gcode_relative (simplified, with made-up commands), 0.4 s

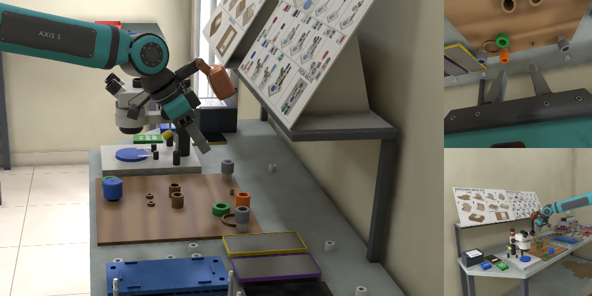R 674 -65 154, 51 -19 -84, 32 95 -3, 42. Camera 51 -1216 637, 47 81 -35, 87 -49 4

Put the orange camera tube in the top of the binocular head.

G91 G1 X25.7 Y-39.2 Z-51.5 A1.0 B-1.7 C-0.5 S42.2
